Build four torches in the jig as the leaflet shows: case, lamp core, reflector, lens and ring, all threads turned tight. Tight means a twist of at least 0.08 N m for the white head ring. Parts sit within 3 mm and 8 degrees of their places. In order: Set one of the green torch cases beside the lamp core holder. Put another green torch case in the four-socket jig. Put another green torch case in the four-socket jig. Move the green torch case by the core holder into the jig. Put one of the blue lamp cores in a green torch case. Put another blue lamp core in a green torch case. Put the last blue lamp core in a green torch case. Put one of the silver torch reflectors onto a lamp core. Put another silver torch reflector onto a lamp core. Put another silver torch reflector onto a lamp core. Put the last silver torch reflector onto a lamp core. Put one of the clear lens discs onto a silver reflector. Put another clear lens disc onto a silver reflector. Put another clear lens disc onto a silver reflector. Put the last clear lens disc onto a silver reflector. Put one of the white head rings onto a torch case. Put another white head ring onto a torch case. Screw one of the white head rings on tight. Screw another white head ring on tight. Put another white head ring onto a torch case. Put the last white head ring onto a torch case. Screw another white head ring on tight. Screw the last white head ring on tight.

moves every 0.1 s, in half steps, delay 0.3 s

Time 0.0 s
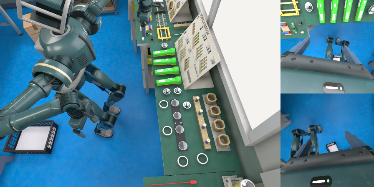C558 R427691327500600499477499403110e356645307 L498681474500600501477500403110e463638538

hold
R500496500 L500496500
R500486500e500486500 L500486500e500486500
R500470500e500468500 L500470500e500468500
R500458500e500458500 L500458500e500458500
R500448500e501458498 L500448500e501456498
R500448500e501458498 L500448500e501454498
R500454500e500456500 L500452500e500454500
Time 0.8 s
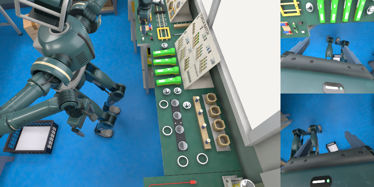C558 R427685327500600499477499403110e356640307 L498675474500600501477500403110e463632538

R500456500e500456500 L500456500e500454500
R500454500e500456500 L500454500e500454500
R500456500e500456500 L500456500e500456500
R500458500e500456500 L500458500e500458500
R500460500e500456500 L500460500e500458500
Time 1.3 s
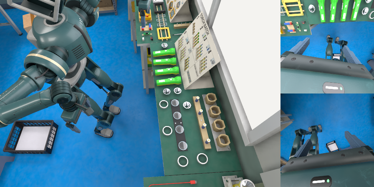C558 R427671327500600499477499403110e356628307 L498662474499600501477500403110e463620538

R500460500e500456500 L500460500e500458500
R500466500e499456502 L500468500e499460502
R500480500e499466502 L500480500e500472503
hold
hold
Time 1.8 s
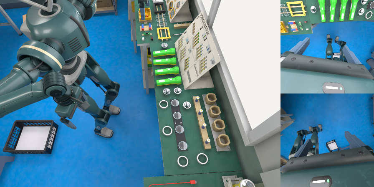C558 R427661327500600499477499403110e356616307 L498651473499600501477500403110e463609538

hold
hold
R500498500
R500498500500500500460 L500498500500500500460
R500500500500500500460 L500500500500500500460
R500500500500500500460 L500500500500500500460
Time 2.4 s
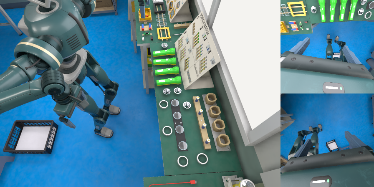C558 R427660327500600499477499403110e356614307 L498650474500600501477500403110e463607538

R500500500500500500467 L500500500500500500465
hold
hold
hold
hold
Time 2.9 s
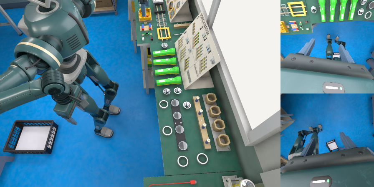C558 R427660327500600499477499403067e356614307 L498650474500600501477500403065e463607538

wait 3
L498502496497498500500
L495506487493496503500
L492510477489492505500
L488514465484488509500
L483516454478482511500
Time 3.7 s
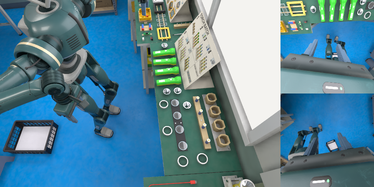C558 R427660327500600499477499403065e356614307 L498651472499600498479498402062e463608538

L480518445474478516500
L474516436469474520500
L468512427464468526500
L465506422463462532500
L464500419462456540500
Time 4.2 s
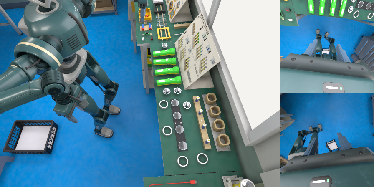C558 R428660327500600499477499403065e356614307 L492655457487595473501473404062e465612538

L465490414461452548500
L468480414460448557500
L474470416460442567500
L483462422462438578500e503548510
L498456430464438587500
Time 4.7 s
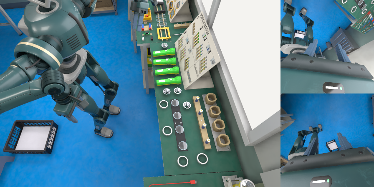C558 R427660327500600499477499403065e356614307 L483654437472574438550456425062e467619539

L512454440465438595500
L530456453468436602500e497542508
L547464467469436610500e494548513
L561476482471436619500e491546513
L573496497471438621500e489544512
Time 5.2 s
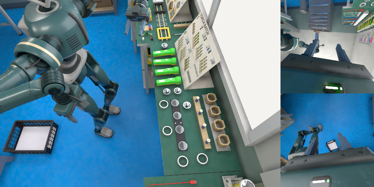C558 R427660327500600499477499403065e356614307 L484643419479526406598508480062e468630540

L580518512470440623500e488546511
L583540524472440624500e487546508
L577566537472440624500e485544507
R500500500 L566588549473438623500e482540512
L550604557472436620500e481538509
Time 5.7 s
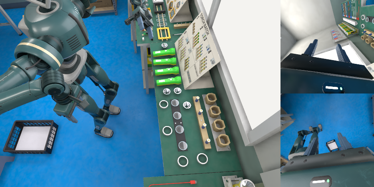C558 R427660327500600499477499403065e356615307 L503644419525501403534594510062e465642543

L528620564476436615500
L508628569480436608500
L486632573484434603500
L464630575487434596500
L447622575492436587500e478526507
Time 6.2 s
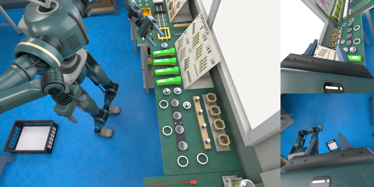C558 R428660327500600499477499403065e356614307 L514673434561533428434571477062e460651546

L434610573498438579500e479526505
L423598571503440573500e482520505
L417582569509444565500e484516506
L415568565511448557500e485514504
L417554559514454549500e487512505
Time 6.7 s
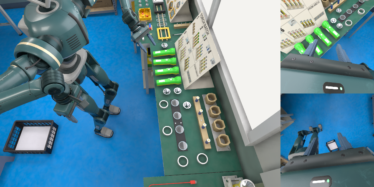C558 R428660327500600499477499403065e356614307 L500704454550577461430509429062e454657549

L422542553515460542500e488512504
L428532547515464538500e489510505
L437522541514470529500e490508500
L450514533513478524500e492506501
L462510527512484518500e494506501
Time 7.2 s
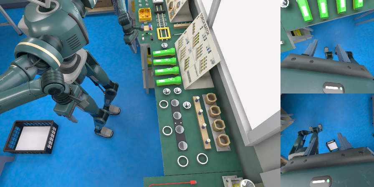C558 R427660327500600499477499403065e356615307 L476719471519598489468496405062e449660550

L473506518508488513500
L483502510505492506500
hold
hold
hold
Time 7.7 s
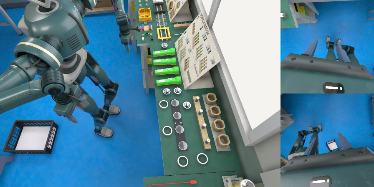C558 R428660327500600499477499403065e356614307 L468720477508600498480500402062e448661551

hold
R503504502501502498500
R507510505504502498500e506514495
R513516509508504499500e514528488
R520522514511506498500e519538484
R528530520514508498500e525546481
R534534529517508497500e534556480 L500500500
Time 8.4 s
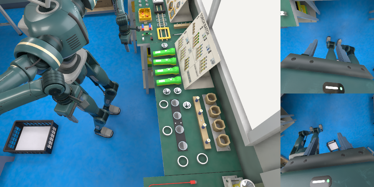C558 R429662328501600502475503403065e357617306 L468720477508600499480500402062e448661551

R540536538518508498500e544560479
R546538547518508498500
R550540557517506500500
R555540568515504503500e583560490 Le500500500
R555536578512500504500e591552495
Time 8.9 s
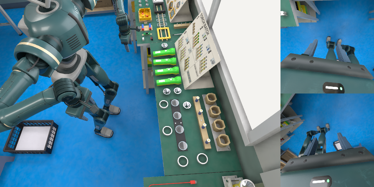C558 R437670335504599516469516406065e368632301 L468720477508600499480500402062e448661551

R557530586509498504500e603540503
R551530592507496505500e604534512
R545526593501494506500e608522520
R538522595497494505500e611510529
R533520592490494503500e610496535
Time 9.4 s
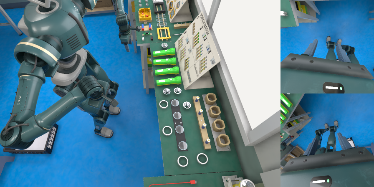C558 R452680355501596527467526409065e394645301 L468720477508600499480500402062e448661551

R526518584487492501500e600486538
R519516574486492500500e591482544
R513514565484494499500e579472543
R511514554483494496500e568468543
R509514543482494495500e557472540
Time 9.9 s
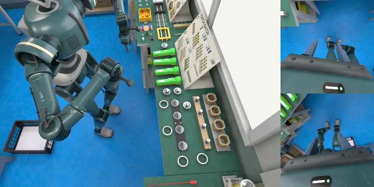C558 R462686379496598520472518406065e422644310 L468721477508600499480500402062e448661551

R506512533483496496500e548472539
R504510525486498495500e538474534
R505508518491498496500e527480524
R502504511494498498500
R501502506
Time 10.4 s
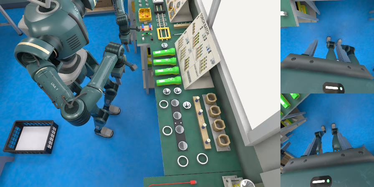C558 R464689392498600504476504403065e438636321 L468721477508600499480500402062e448662551

R499502502498500499500
R500500500
hold
hold
B501499500
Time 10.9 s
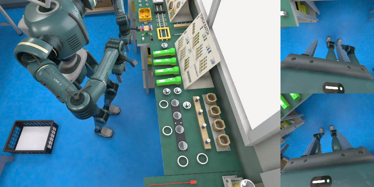C558 R465690394500600500477500403065e440635324 L468720477508600499480500402062e448661551

B504497502
B508493505
B514488507
B519483509
B523480511
B527477513
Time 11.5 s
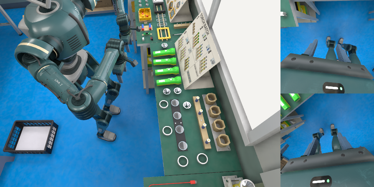C558 R467690392500600500478500402065e444635321 L469720475508600499481500402062e449661548

B530473515
B534470517
B537468519
B539467520
B541465520
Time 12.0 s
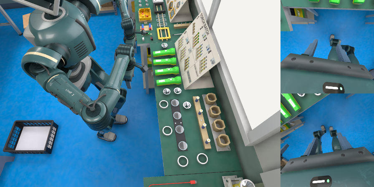C558 R480690381500600500483500401065e461635308 L478720464508600499486500401062e455661535

B543463521
B543463522
B543463522
B543463521
B542464521
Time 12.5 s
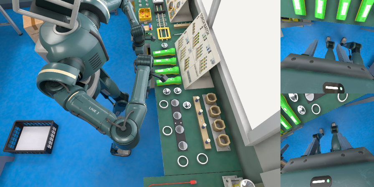C558 R504690364500600500491500400065e489635291 L495720446508600500494500400062e465661517

B541465520
B539467519
B536469518
B532471517
B529474515
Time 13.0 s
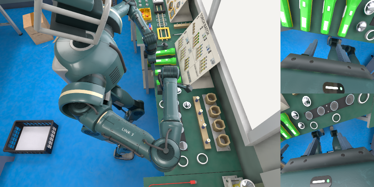C558 R525690351500600500498500400065e518635276 L510720432508600500501500400062e476661499

B526478513
B522482510
B517485508
B512489506
B507493504
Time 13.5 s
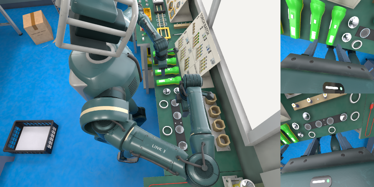C558 R542690341500600500504500400065e538635267 L523720422508600501507500400062e484661487

hold
hold
L500502500
L500514500
L500532497500502500500
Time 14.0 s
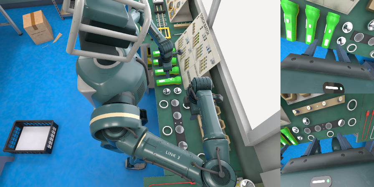C558 R547690339500600500506500400065e543635265 L527720419508600501509500400062e486662485

L499554494500504500500
L500572493500504500488
L499574494
L498568496500502500500
L498556499
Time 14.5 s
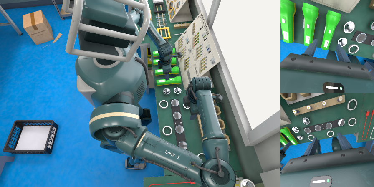C558 R547690339500600500506500400065e543635265 L527731418508600501506500400057e486666483

L500544500
L501530498498500499500
L500520500498500499481
L499510502500500500500
hold
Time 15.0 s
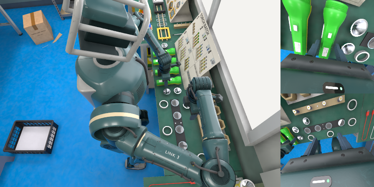C558 R547690339500600500506500400065e543635265 L526745418508600501506500400050e485672480

hold
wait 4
R499498502 L500498500
R494492515500492500500 L500486500
R487482530500482500500 L501468498
R479470551500464500500 L503450492496504499500
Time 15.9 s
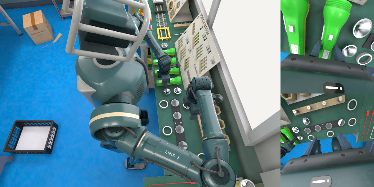C558 R547690339500600500506500400065e543635265 L526747418508600500506500400038e485672480

R473462567500444500500 L503442482491512499500
R470460571500424500500 L506454463480524498500
R471462565500414500500 L509474442471534497500
R475466556502410501500 L512484428463542494500
R477470550502408501500 L511486422460546491500
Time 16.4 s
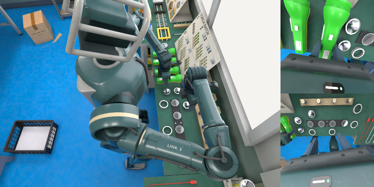C558 R541682353500600499546499411065e548631279 L527735414508599492496492400038e486668482

R481476545502408501500 L510484424458546487500
R484478540500414500500 L508480425458544483500e506498499
R488484531500432500500 L508476430458542480500
R491488520500454500500 L508472432457540477500
R496494509500476500500 L508470437458538473500
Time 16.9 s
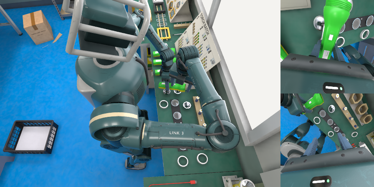C558 R535674367500600500597500475065e551629294 L529730394506589454456461419038e487668482

L507468441457538470500
L508466447457534467500
L507462451456532465500
L505460457458528463500
L506460463456524462500
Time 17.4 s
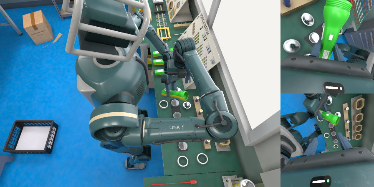C558 R534673369500600499600500496065e551628298 L531722377503562422422452459038e488671480

L506460470455522459500
L506460477457518457500
L506460485457514457500
L505464489457512460500
L505472493466508469500
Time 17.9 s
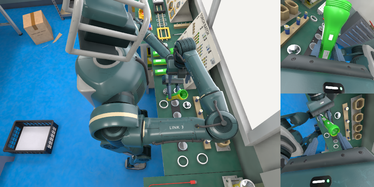C558 R534673369500600499600500496065e551628297 L533711368500526403403475494038e483682474

L503480495477504477500
L500490497489502488500
hold
hold
hold
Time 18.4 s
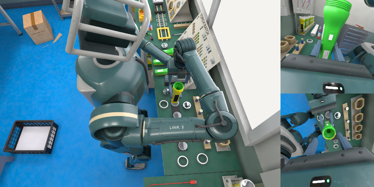C558 R534673369500600499600500496065e551628297 L534705366496500400400500504038e478691467

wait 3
R501516498503500500500
R503532500
R503548500501498498500
R502552501
R501542498501500498500
